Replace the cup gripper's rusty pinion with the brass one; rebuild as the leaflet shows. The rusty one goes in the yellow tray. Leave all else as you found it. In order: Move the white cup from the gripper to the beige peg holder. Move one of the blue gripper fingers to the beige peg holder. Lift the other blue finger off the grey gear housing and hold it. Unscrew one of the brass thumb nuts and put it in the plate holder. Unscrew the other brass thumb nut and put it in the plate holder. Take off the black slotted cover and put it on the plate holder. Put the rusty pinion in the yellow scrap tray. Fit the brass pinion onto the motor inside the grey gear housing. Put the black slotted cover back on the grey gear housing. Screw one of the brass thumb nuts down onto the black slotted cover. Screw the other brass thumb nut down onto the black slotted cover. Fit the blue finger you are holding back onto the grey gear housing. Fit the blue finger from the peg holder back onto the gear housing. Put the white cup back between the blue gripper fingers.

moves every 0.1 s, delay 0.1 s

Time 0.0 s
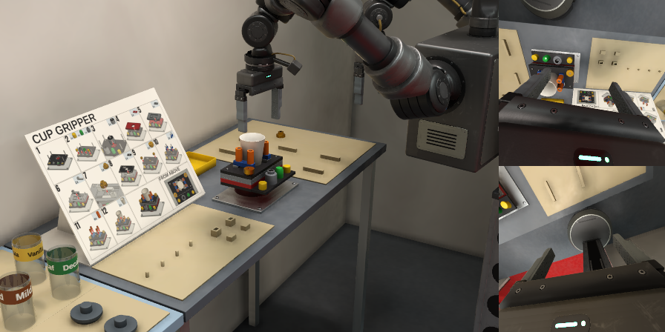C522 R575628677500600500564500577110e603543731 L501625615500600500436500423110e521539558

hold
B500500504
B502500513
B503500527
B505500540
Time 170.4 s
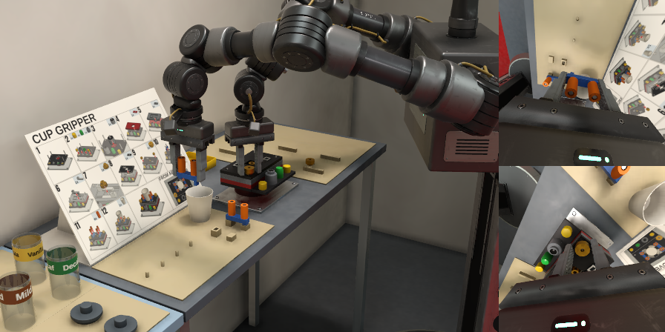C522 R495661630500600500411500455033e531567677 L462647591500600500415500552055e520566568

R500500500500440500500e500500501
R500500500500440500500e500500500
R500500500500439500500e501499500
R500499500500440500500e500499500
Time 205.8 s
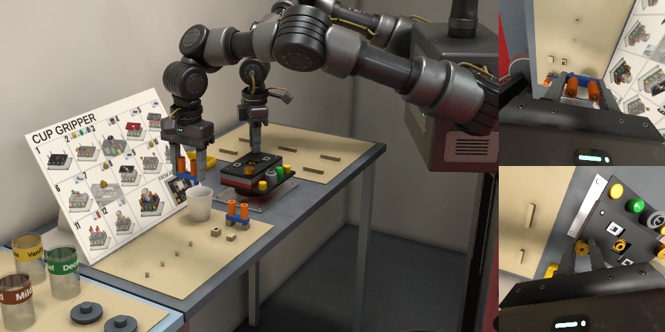C522 R499661667500600500508500400025e528571718 L462647591500600500415500552055e520566568

R500500500500559500500
R500500500500560500500e500500499
R500500500500560500500
R500500500500560500500e500499499
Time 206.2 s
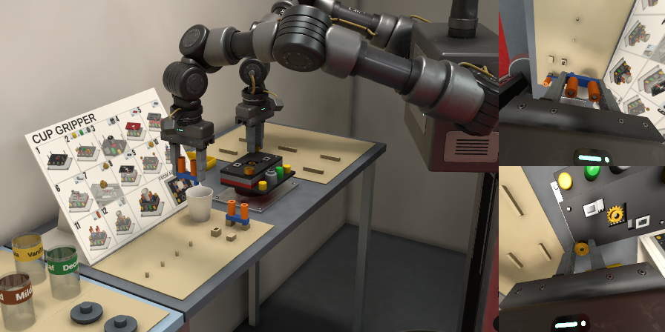C522 R499661667500600500433500426025e528571718 L462647591500600500415500552055e520566568

R500500500500560500500e500499499
R500500500500559500500e500499499
R500500500500559500500e501497499
R500500500500560500500
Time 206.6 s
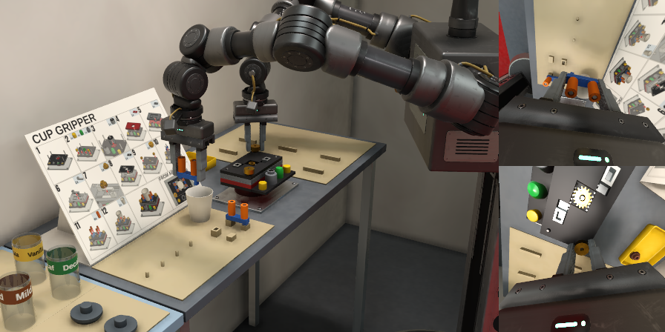C522 R499661667500600500400500498025e528571718 L462647591500600500415500552055e520566568

R500500500500561500500e500499498
R500500500500561500500e500500500
R500500500500560500500
R500500500500557500500e499504501
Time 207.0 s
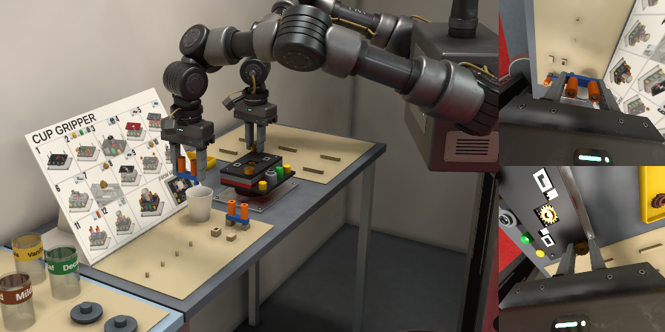C522 R499661667500600500431500573025e528570718 L462647591500600500415500552055e520566568

R500500500500548500500e500499499
R500500500500536500500
R500500500500520500500
R500500500500508500500
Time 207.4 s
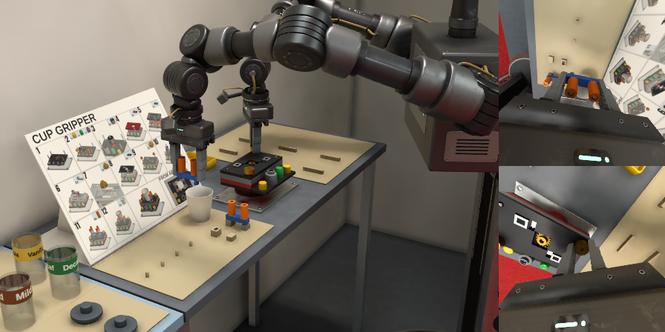C522 R499661667500600500485500599025e528571718 L462647591500600500415500552055e520566568

hold
hold
R500500500500488500510
R500500500500475500508e502492497
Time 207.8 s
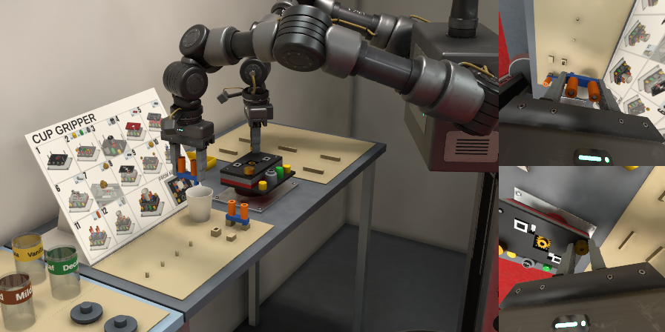C522 R499661667500600500487500599025e528572718 L462647591500600500415500552055e520566568

R500500500500459500500
R500500500500448500500
R500500500500441500500e504487495
R500499500500440500500
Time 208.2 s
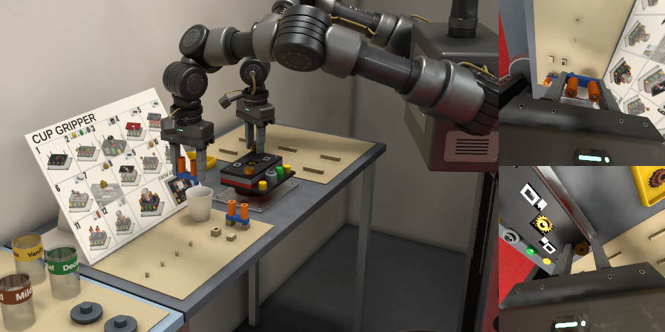C522 R499661667500600500434500575035e528569717 L462647591500600500415500552055e520566568

R501499500500441500500
R500499500500441500500
R500500500500440500500e504488493
R500500500500440500500
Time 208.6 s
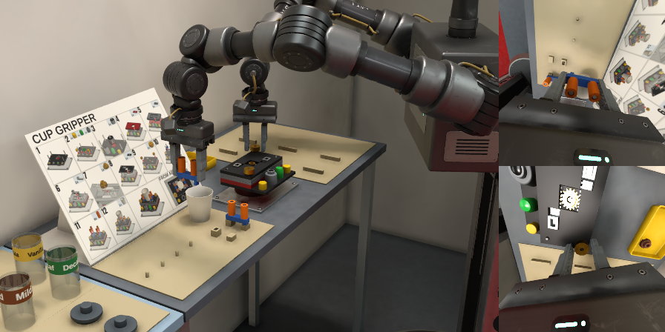C522 R499661667500600500400500503033e530564715 L462647591500600500415500552055e520566568

R501500500500440500500
R501499500500441500500
R500499500500441500500e502495497
R500500500500441500500
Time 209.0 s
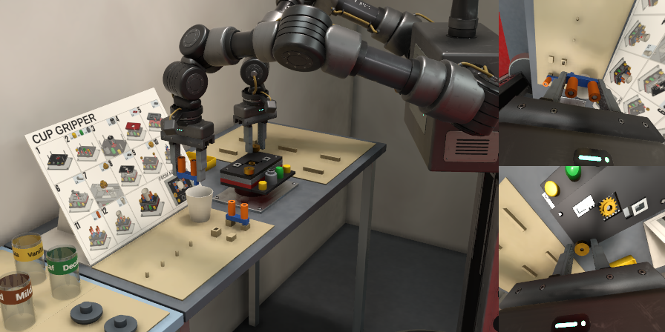C522 R500661667500600500430501429033e531560712 L462647591500600500415500552055e520566568

R500500500500440500500e500500501
R500500500500440500500
R500500500499440500500e500501503
R500499500499440500500e500500502
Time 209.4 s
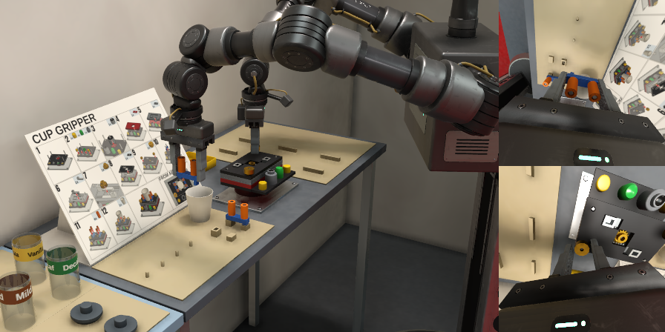C522 R499661667500600500505500400033e532559711 L462647591500600500415500552055e520566568

R500500501500441500500e499503503
R500500500500441501500
R500500500500440500500e500501501
R500499500500439500500
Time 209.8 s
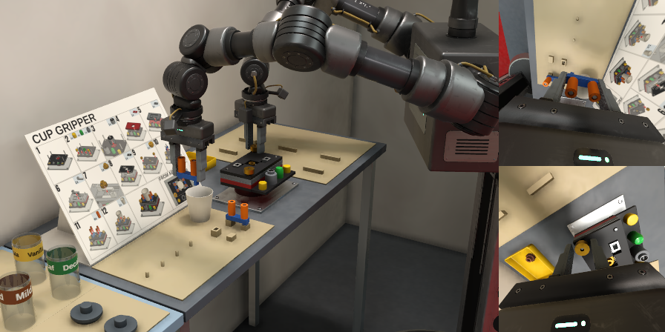C522 R499661667500600500576500435033e532559712 L462647591500600500415500552055e520566568

R501500500500439500500e499502502
R501500500500440500500
R501500500500441500500e500501502
R500499500500441500500
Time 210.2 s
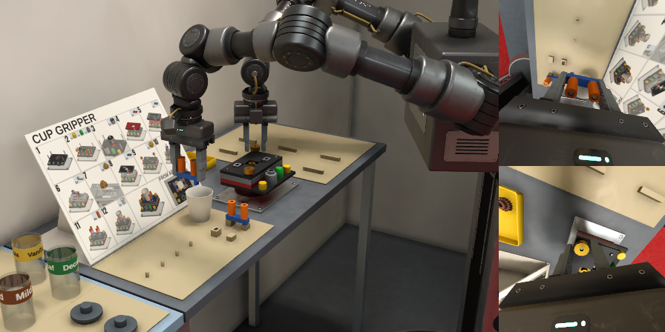C522 R500661667500600500599500512033e532559712 L462647591500600500415500552055e520566568

R500500500500440500500e499502502
R500500500500442500500
R500500500500452500500
R500500500500465500482
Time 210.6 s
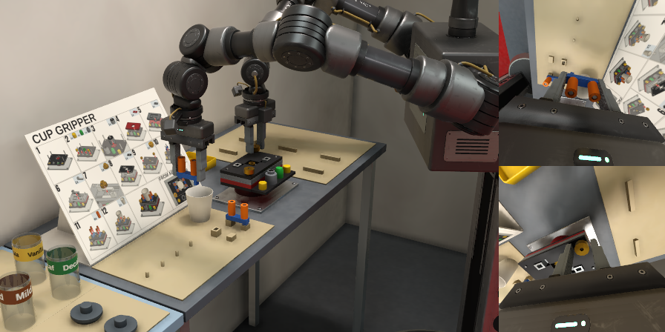C522 R499661667500600500561500579033e532559712 L462647591500600500415500552055e520566568

R500500500500491500500
R500500500500516500500
R500500500500539500500
R500500500500552500500
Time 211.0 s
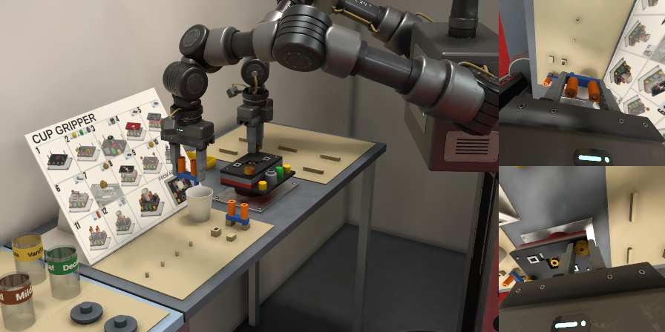C522 R499661667500600500558500582025e532558711 L462647591500600500415500552055e520566568

R500500500500558500500
R500500500500560500500
R500500500500560500500
R500500500500561500500
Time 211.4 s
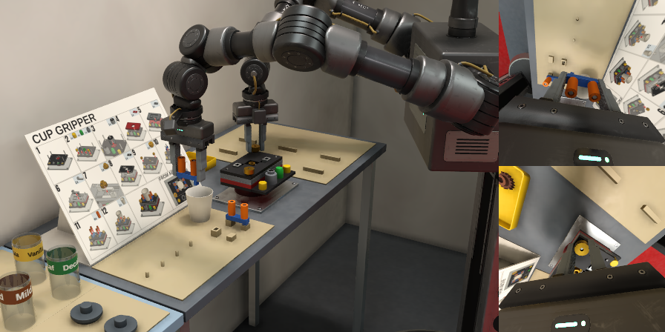C522 R499661667500600500599500517024e530563714 L462647591500600500415500552055e520566568

R500500500500560500500
R500500500500560500500e498509506
R500500500500560500500
R500500500500560500500
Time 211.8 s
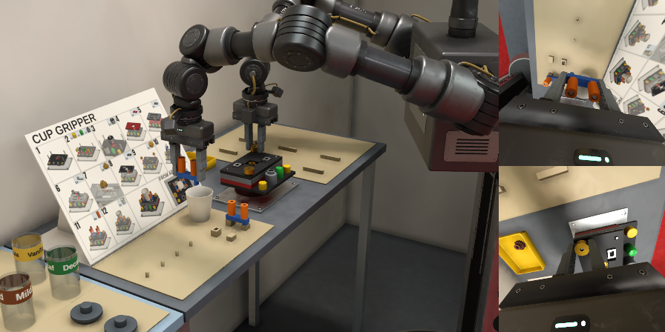C522 R499661667500600500572500431024e528568717 L462647591500600500415500552055e520566568

R500500500500560500500e498509505
R500500500500560500500e500501501
R500500500500561500500
R500500500500561500500e500500501
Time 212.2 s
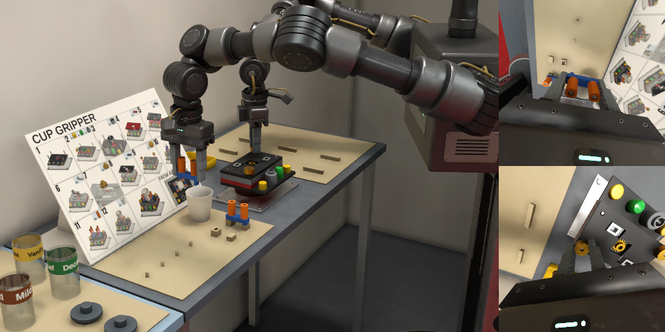C522 R499661667500600500509500400024e528570717 L462647591500600500415500552055e520566568

R500500500500560500500e500499500
R500500500500560500500
R500500500500560500500e500500500
R500500500500561500500
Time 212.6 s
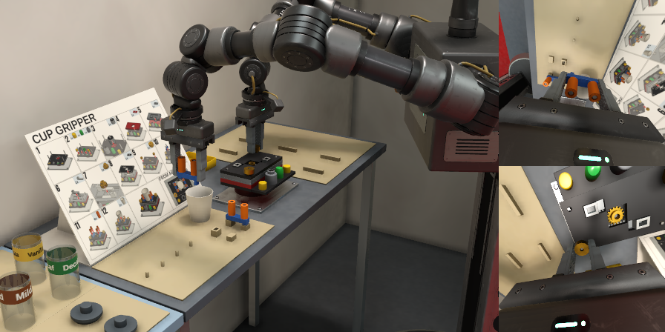C522 R499661667500600500433500425024e528571718 L462647591500600500415500552055e520566568

R500500500500561500500e501496498
R500500500500560500500
R500500500500560500500e500499499
R500500500500560500500e501497499
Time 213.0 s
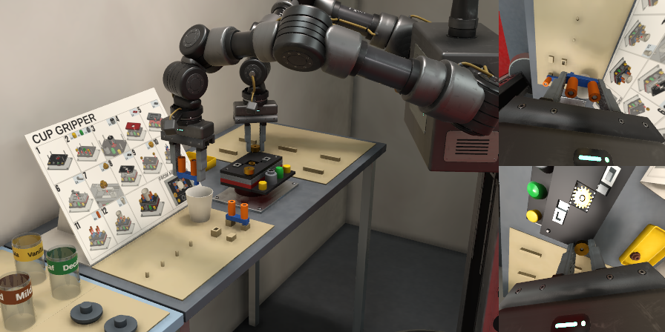C522 R499661667500600500400500499024e528571718 L462647591500600500415500552055e520566568

R500500500500559500500
R500500500500560500500e500499498
R500500500500560500500e500499499
R500500500500558500500
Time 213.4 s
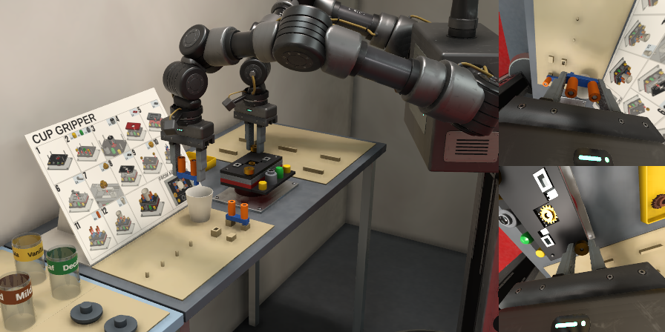C522 R499661667500600500431500573024e528571718 L462647591500600500415500552055e520566568

R500500500500548500500
R500500500500536500500
R500499500500520500500
hold
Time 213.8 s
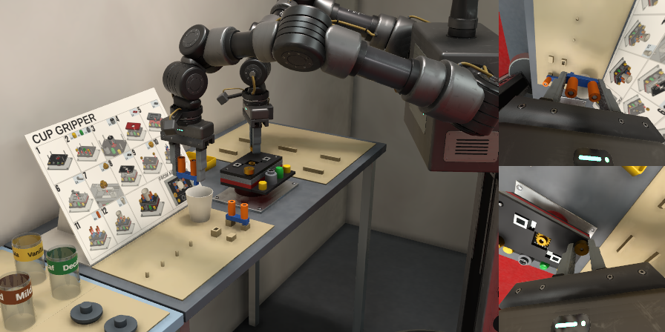C522 R499661667500600500485500599024e527573719 L462647591500600500415500552055e520566568

hold
hold
R500499500500489500510
R500499500500475500508e502492497
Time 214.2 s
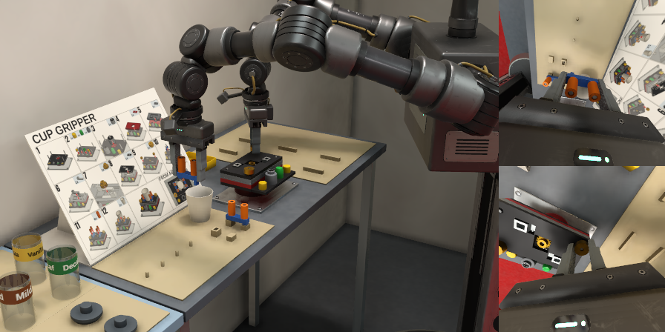C522 R499661667500600500487500599024e527574719 L462647591500600500415500552055e520566568

R500500500500459500500
R501500500500448500500
R501500500500441500500
R501500500500440500500e503487494
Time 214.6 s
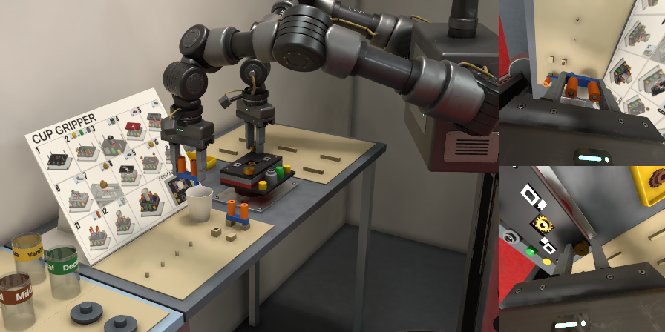C522 R499661667500600500427500568032e528570718 L462647591500600500415500552055e520566568

R500500500500440500500
R500499500500440500500
R500500500500440500500
R500499500500441500500e505486492
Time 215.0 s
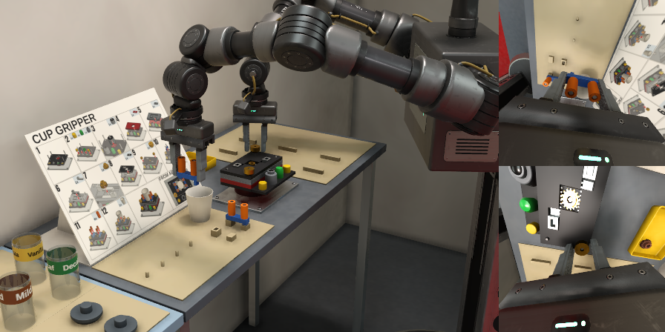C522 R499661667500600500400500503032e529566716 L462647591500600500415500552055e520566568

R500500500500440500500
R500499500500440501500
R500500500500441501500
R500500501500440500500
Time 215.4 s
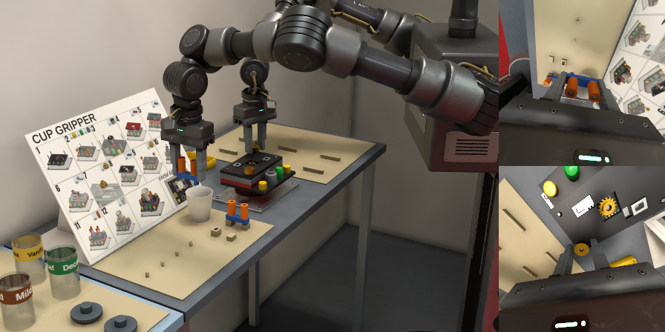C522 R499661667500600500437500422032e531560712 L462647591500600500415500552055e520566568

R501500500500440500500e502495496
R500499500500440500500e500499500
R500499500500439500500
R500500500500439500500e500501501
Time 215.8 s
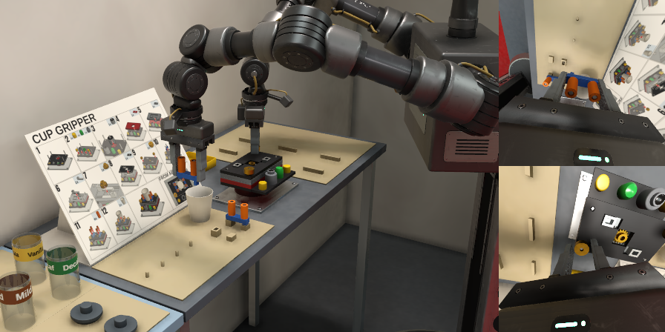C522 R499661667500600500504500400032e532559711 L462647591500600500415500552055e520566568

R501500500500440500500e500501502
R501500500500440500500e499503503
R500499500500441500500
R500500500500440500500e500501501
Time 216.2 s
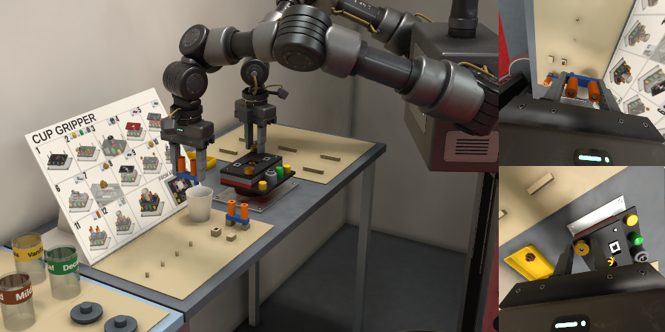C522 R499661667500600500576500436032e531559712 L462647591500600500415500552055e520566568

R500500500500440500500
R500500500500440500500e500500500
R500499500500440500500e500500501
R500500500500440500500
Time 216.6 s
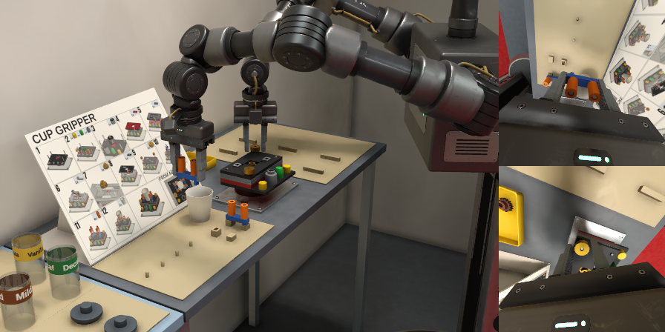C522 R499661667500600500599500512032e532559711 L462647591500600500415500552055e520566568

R500500500500440500500e500501501
R500500500500441500500
R501500500500452499500
R501500500500466500482
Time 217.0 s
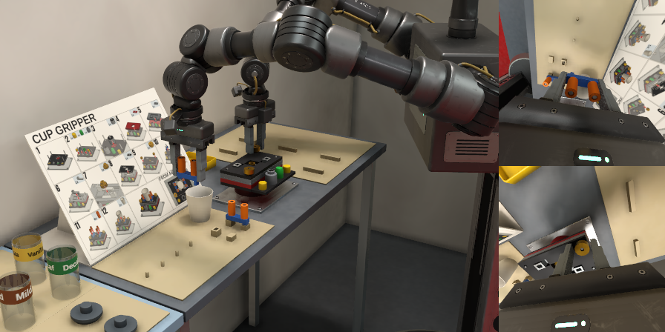C522 R499661667500600500560500580032e532559711 L462647591500600500415500552055e520566568

R500500500500492500500
R500500500500516500500
R500499500500539500500
R500500500500551500500
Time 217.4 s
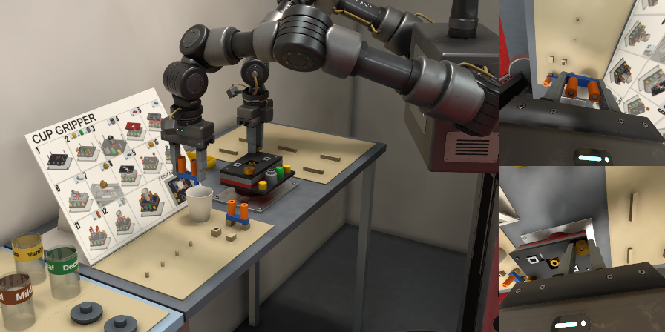C522 R499661667500600500558500582024e532558711 L462647591500600500415500552055e520566568

R500500500500559500500
R500500500500560500500
R500500500500560500500
R500500500500560500500e497509507
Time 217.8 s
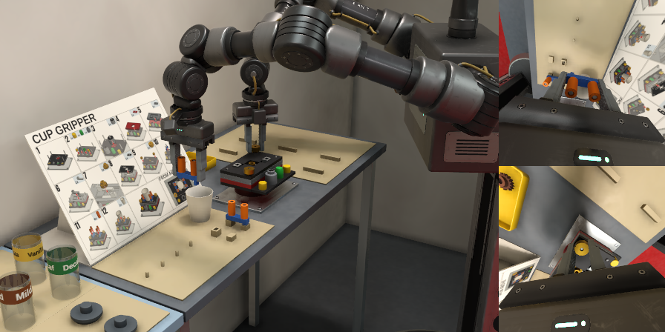C522 R499661667500600500599500516024e530563714 L462647591500600500415500552055e520566568

R500500500500560500500
R500500500500560500500
R500500500500560500500
R500500500500560500500
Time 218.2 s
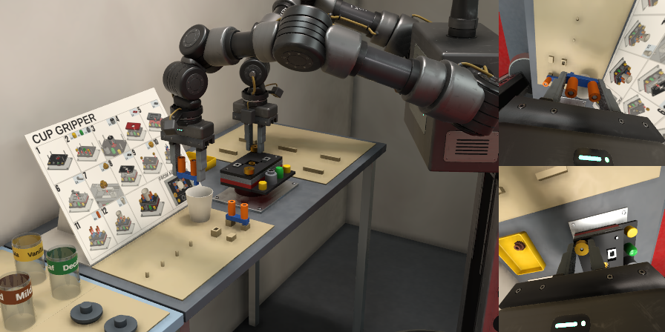C522 R499661667500600500579500439024e529567716 L462647591500600500415500552055e520566568

R500500500500559501500
R500500500500560501500e500501501
R500500500500560500500
R500500500500560500500e500500500
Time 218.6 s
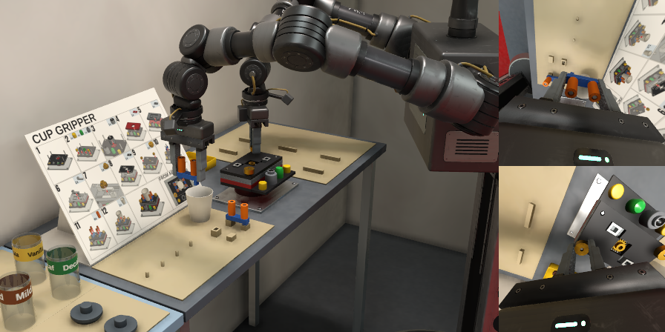C522 R499661667500600500509500400024e528571718 L462647591500600500415500552055e520566568

R500500500500560500500e500499499
R500500500500560500500
R500500500500560500500e501497499
R500500500500560500500
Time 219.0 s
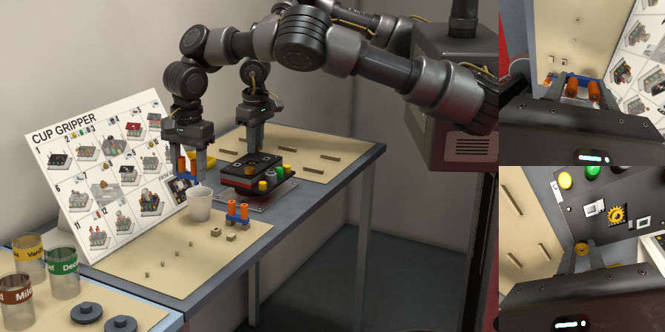C522 R499661667500600500433500426024e528571718 L462647591500600500415500552055e520566568

R500500500500560500500e501497499
R500500500500560500500e500499499
R500500500500560500500
R500500500500560500500e500500500
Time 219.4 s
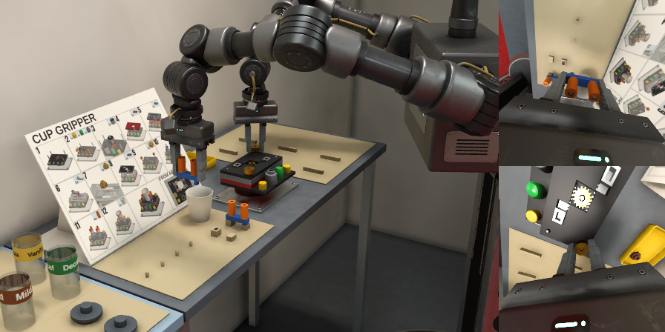C522 R499661667500600500400500509024e528571718 L462647591500600500415500552055e520566568

R500500500500560500500e500499500
R500500500500559500500e501497499
R500500500500560500500e500500500
R500500500500558500500
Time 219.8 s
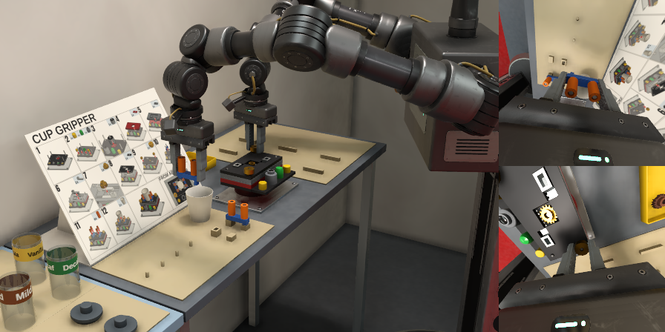C522 R499661667500600500431500572024e528571718 L462647591500600500415500552055e520566568

R500500500500548500500
R500500500500536500500e499504502
R500500500500521500500
hold
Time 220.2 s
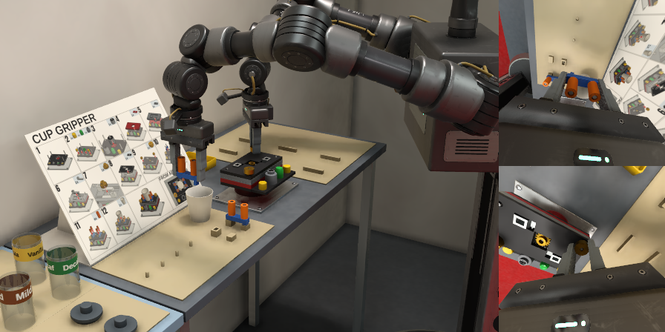C522 R499661667500600500485500599024e527573718 L462647591500600500415500552055e520566568

hold
hold
R500500500500488500510
R500500500500475500500
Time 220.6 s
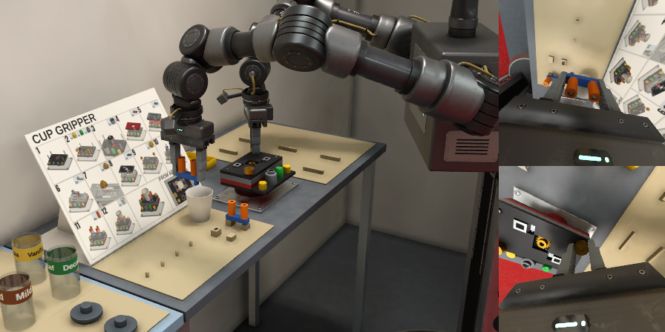C522 R499661667500600500487500599024e527573718 L462647591500600500415500552055e520566568

R500500500500460500500
R500499500500448500500e503489496
R500499500500442500500
R501499500500440500500
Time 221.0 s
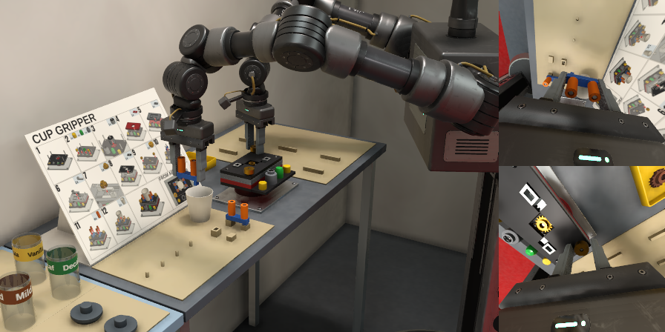C522 R499661667500600500434500575034e528571718 L462647591500600500415500552055e520566568

R501500500500440500500e504487495
R500500500500440500500
R500500500500440500500
R500499500500440500500
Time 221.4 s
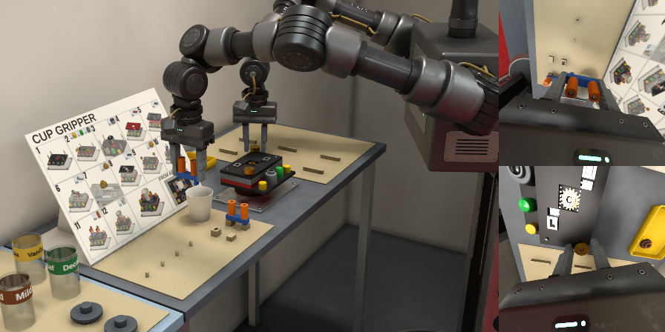C522 R499661667500600500400500503034e529566715 L462647591500600500415500552055e520566568

R501499500500441500500e505486493
R500500500500441500500
R500500500500440500500
R500500500499439500500e502495498
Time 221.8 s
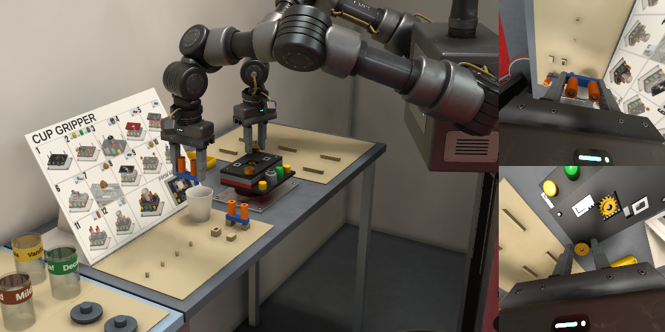C522 R499661667500600500430501429034e531561712 L462647591500600500415500552055e520566568

R500500500499440500500
R500500501500441500500e500501502
R500499500500440501500
R500500500500440500500e499502503
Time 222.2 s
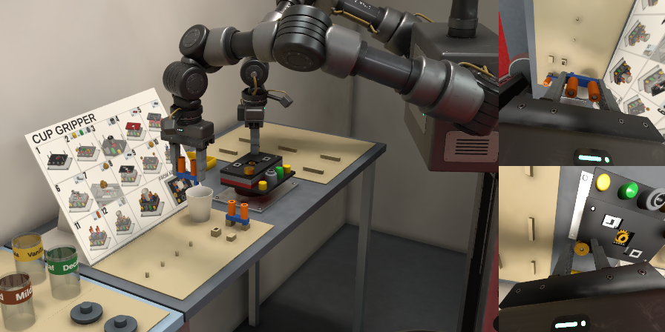C522 R499661667500600500504500400034e531559711 L462647591500600500415500552055e520566568

R500499500500440500500
R501500500500441500500e499502502
R501500500500440500500
R500500500500440500500e499503503
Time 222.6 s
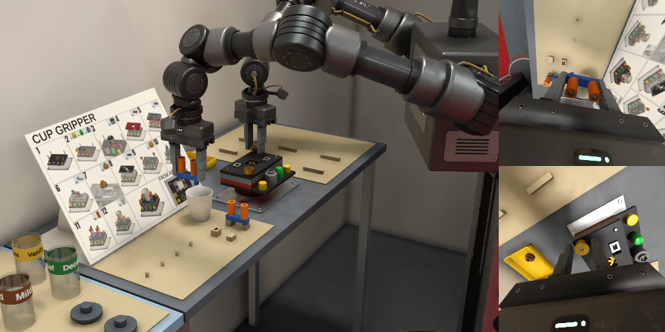C522 R499661667500600500576500435034e531559711 L462647591500600500415500552055e520566568

R500499500500439500500
R500500500500440500500e500502503
R500500500500440500500
R500500500500441500500e500500501
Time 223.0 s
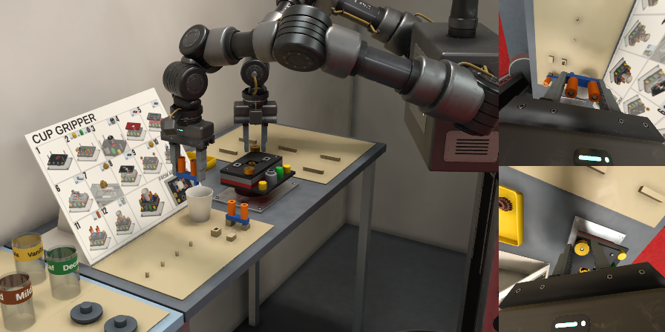C522 R499661667500600500599500512034e531559711 L462647591500600500415500552055e520566568

R500499500500439500500
R501500500500442500500
R501500500500451500500
R501500500500466500481
